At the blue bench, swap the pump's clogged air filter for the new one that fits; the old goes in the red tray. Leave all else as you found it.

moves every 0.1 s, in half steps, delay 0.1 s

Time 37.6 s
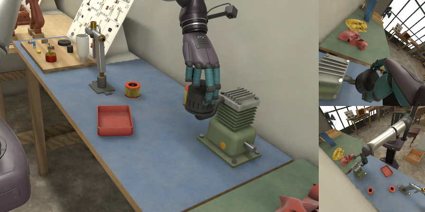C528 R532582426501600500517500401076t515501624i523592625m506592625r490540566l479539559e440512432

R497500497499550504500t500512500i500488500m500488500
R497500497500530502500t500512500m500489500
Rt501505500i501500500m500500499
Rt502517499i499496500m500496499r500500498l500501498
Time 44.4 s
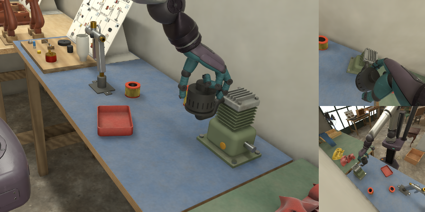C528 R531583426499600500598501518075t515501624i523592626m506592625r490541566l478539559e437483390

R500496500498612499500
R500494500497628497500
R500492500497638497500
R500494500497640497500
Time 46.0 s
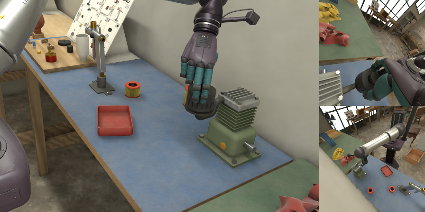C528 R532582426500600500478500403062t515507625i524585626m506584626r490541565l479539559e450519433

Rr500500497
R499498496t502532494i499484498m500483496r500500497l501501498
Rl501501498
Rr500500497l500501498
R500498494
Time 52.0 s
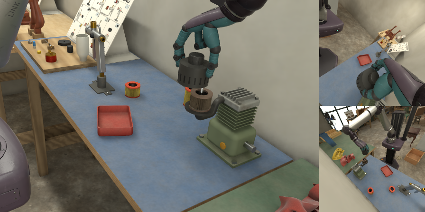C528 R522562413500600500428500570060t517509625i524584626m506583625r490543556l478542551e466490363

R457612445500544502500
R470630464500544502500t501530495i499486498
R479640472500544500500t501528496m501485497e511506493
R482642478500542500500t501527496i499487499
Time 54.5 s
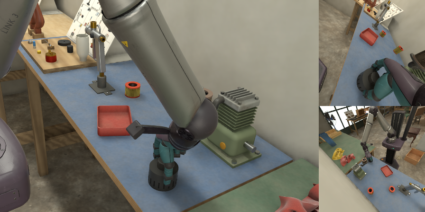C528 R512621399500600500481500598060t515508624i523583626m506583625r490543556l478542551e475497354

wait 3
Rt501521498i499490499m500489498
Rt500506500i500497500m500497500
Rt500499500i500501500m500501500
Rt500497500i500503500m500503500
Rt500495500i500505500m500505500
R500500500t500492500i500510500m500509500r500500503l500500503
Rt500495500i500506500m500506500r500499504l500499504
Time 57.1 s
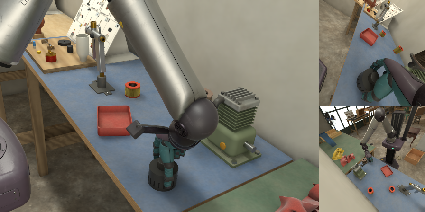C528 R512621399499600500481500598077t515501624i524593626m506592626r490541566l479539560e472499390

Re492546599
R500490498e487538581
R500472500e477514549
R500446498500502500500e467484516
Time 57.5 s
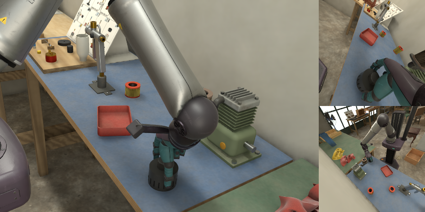C528 R512620399500600500481500598077t515501624i524593626m506592626r490541566l479539560e471505405

R500422498502506500500e455462493
R500416498505514503500e454454482
R500426498508528506500e461460477
R499438496511538510500e469466475
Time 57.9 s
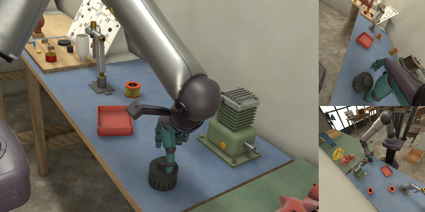C528 R512609399499600502485498599077t515501624i524593626m506592626r490541566l479539560e465501406

R501446496513546511500e471468474
R501446496515548511500e469470475
R501446496515548511500
R499444496515548511500
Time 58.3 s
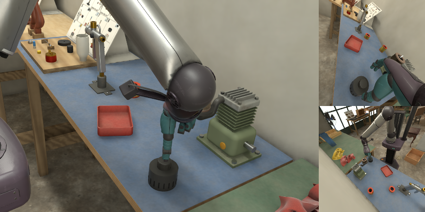C528 R512600399495599509510491599077t515501624i524593626m506592626r490541566l479539560e460496402

R499444494515548513500
R499444496515548513500
R499444496515548511500
R499444496515548511500e441466471
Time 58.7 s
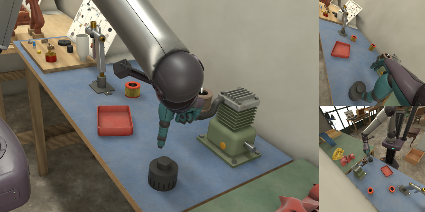C528 R512592399492598519536485592077t515501624i524593626m506592626r490541566l479539560e453490397

R499444494515550511500
R499446496515548511500
R500448498515548511500
R500450500515548511500
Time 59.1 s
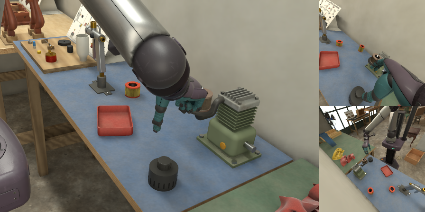C528 R512583399493595529560481578077t515501624i524593626m506592626r490541566l479539560e443485392

R502452501515548513500
R505456503515548513500
R508462506515548511500
R509466510515548511500
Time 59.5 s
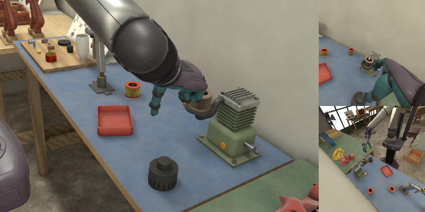C528 R513576400495592538579480558077t515501624i524593626m506592626r490541566l479539560e431480383

R512470514515550511500
R515474517515550511500
R519478520513550511500
R520482524513548511500
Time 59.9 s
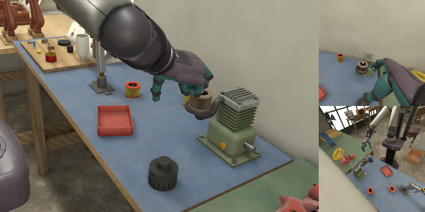C528 R515571403501589546593482533077t515501624i524593626m506592626r490541566l479539560e421478367

R523486527513548511500
R527490533515548511500
R530494536515548511500
R530498538515548511500
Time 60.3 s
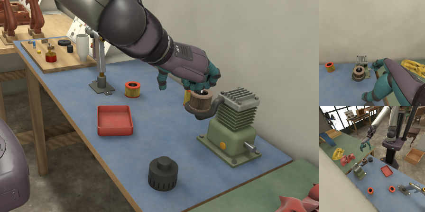C528 R519569407509585552599487506077t515501624i524593626m506592626r490541566l479539560e419478359

R530502538513548511500
R527504535513546511500
R525502533513540509500e503502571
R523500527510536508500e489506596
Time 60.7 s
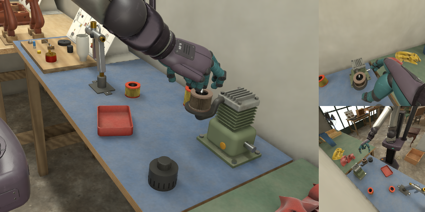C528 R524569414517582555598493480077t515501624i524593626m506592626r490541566l479539560e421478365

R521496526510532506500
R518494524509530504500
R515494519507526504500
R511496512505518503500
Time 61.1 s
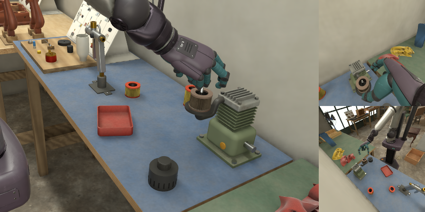C528 R528569418524580555593498463077t515501624i524593626m506592626r490541566l479539560e419479381

hold
hold
hold
hold
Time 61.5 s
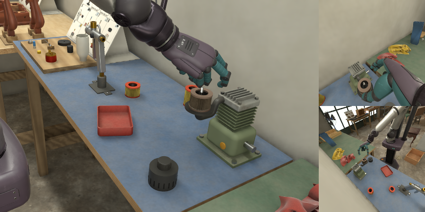C528 R529569419526579555591500457077t515501624i524593626m506592626r490541566l479539560e416482392

hold
hold
R500500498
R500502498
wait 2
R500500498
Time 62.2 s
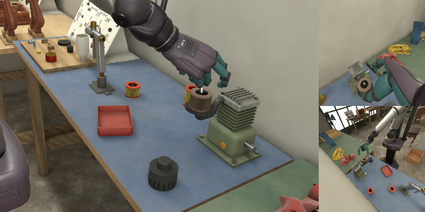C528 R529569419526579555591500458077t515501624i524593626m506592626r490541566l479539560e416482392

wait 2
R503510505
R505524513
R509532518
R509536518
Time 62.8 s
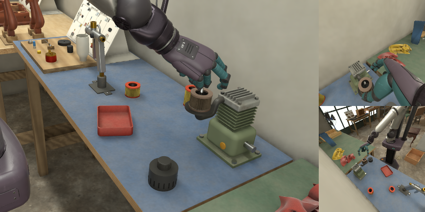C528 R530571421526579555591500458077t515501624i524593626m506592626r490541566l479539560e418482391

R508534517500500502500
R508530515e556494461
R506530515e552498471
R505538511e557500473
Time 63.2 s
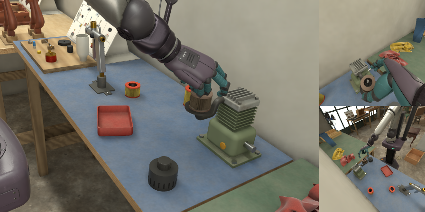C528 R531577424525580555591500458077t515501624i524593626m506592626r490541566l479539560e426480387

R504546507e558504486
R501548506501500498500
R501540504
R498526500
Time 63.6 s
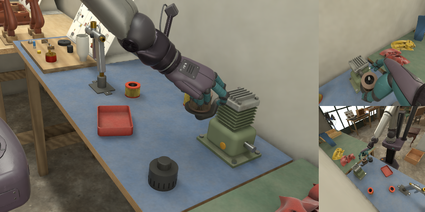C528 R532584425526580555590500457077t515501624i524593626m506592626r490541566l479539560e435481383

hold
R498504499
Rt500505500i500496500m500496500
Rt500512500i500489500m500488500
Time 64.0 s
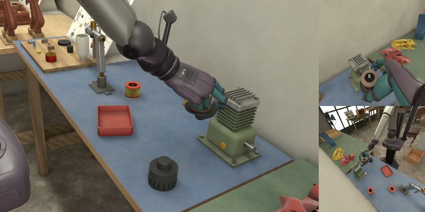C528 R532586425526579555590500457077t515501624i524593626m506592626r490541566l479539560e439481383

Rt500512500i500489500m500488500
Rt500511500i500489500m500488500
Rt500510500i500490500m500495500
Rt500498500i500495500m500494500
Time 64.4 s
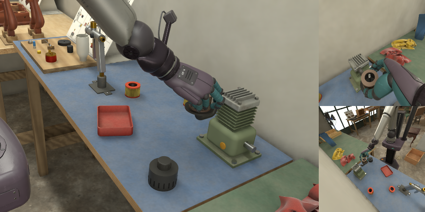C528 R532586426526579555590500457051t515513624i524579626m506579626r490541566l479539560e439481383

Rt500498500m500499500
Rt501505499i500497499m500496499r500500499l500500499
Rt501515498i499494499m500495498r500500497l500500497
Rt501520498i499492499m500493498l501500497
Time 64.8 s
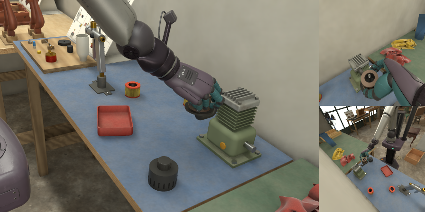C528 R532586425526579555590500457049t515512624i524576625m506577626r490540566l479539559e439481383

Rt501517498i499492499r500500497
Rt501518497i499490498m500491498r500500497l501501497
Ri499489498
Rr500500497
Rr500500497l500500498
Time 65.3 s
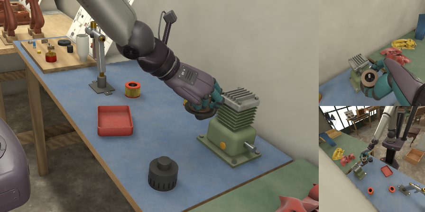C528 R532586425526579555590500457047t515514624i524576625m506576625r490540561l479540555e439481383

hold
Rr500501497l500500498
hold
R500482498
R500462498r499501499l500501499
R497440497507508496500
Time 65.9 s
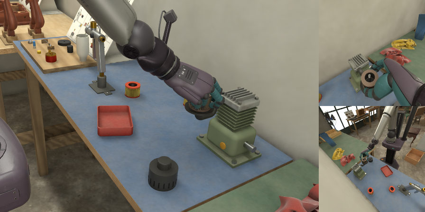C528 R532585425526579555590500457047t515514624i524576625m506576625r490541557l479540552e439481383

R493426498517516492500
R482422502524522488500t500519497r500501499l500501499
R468424512525524486500
R437444530520518489500
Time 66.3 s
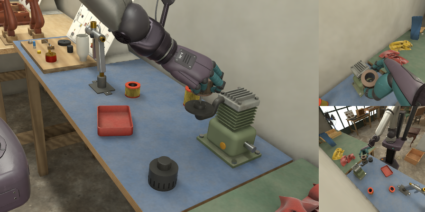C528 R531574426534573559587500450047t515514624i524576625m506576625r490542556l478541551e431479380

R407466550513512493500
R382488564504506499500
R371498569500504500500
R369512570499504502500
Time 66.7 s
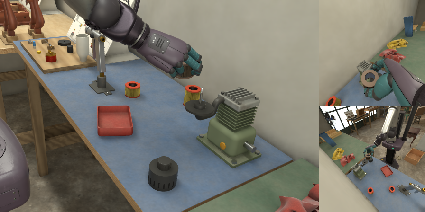C528 R517568434541567561583500444047t514514624i524576625m506576625r490543556l478542551e424478372

R373528569
R381552567495498505500
R392574562489494507500
R404594555486490510500t502518498i499491499r500501500
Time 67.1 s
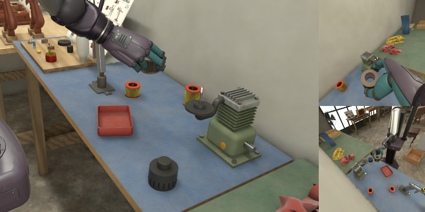C528 R497573445541569560582500443047t514514624i524576625m506576625r490543556l478542551e422478372

R415606548484488510500
R420614544484488510500
R424616542486488510500
R433602537488490509500
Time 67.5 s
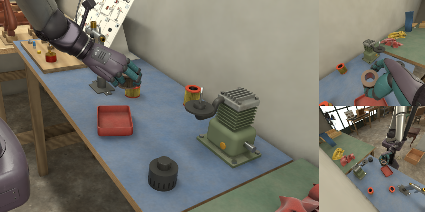C528 R483590453534576556586500448047t515514624i524576626m506576625r490543556l478542551e424480387

R448582529489492507500
R465552517
R481530507
R492512502499498502500
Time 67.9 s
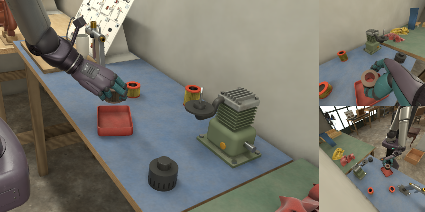C528 R475603458529580552588500452047t515514624i524576626m506576625r490543556l478542551e424486402

hold
hold
hold
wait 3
R501498496
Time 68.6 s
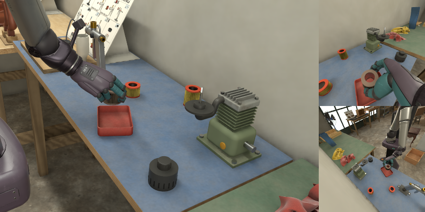C528 R475604458528580552588500452047t515514624i524576626m506576625r490543556l478542551e424486404

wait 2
R501514498
R502532500
R504554499e494534559
R504570499e495544573
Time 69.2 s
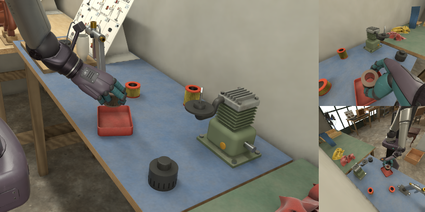C528 R475607458528580552588500452047t515514624i524576626m506576625r490543556l478542551e424487405

R503574497
R501570498
R501556498
R499542496t501514498i499493499m500494499
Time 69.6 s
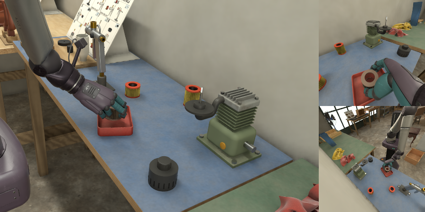C528 R475618458528580552588500452047t515514624i524576626m506576625r490543556l478542551e424494417

R499526496t500505500i500498500m500498500
Rt500499500i500501500m500501500
Rt500497500i500503500m500503500
Rt500495500i500505500m500505500
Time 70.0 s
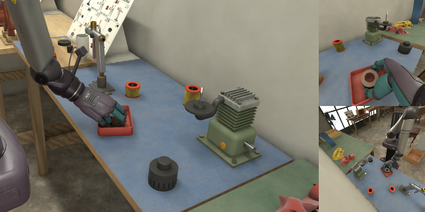C528 R475623458528580552588500452050t514512625i524577626m506577626r490543556l478542551e424499422

Rt500494500i500509500m500508500r500498503l500499503
Rt500497500i500507500m500506500r500499503
Rt501500500i500503500r500498506l501498506
Rr500499504l500499503
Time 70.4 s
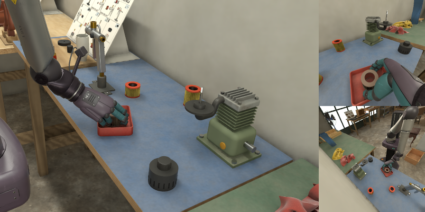C528 R475623458528580552588500452063t514507625i524585626m506585626r490542559l478541553e424499422

R500498498
Rt500501500r500500502l500500502
Rr500500502
hold
Rr500500502l501500502
hold
R500496498r500500502
R500482498r500499501
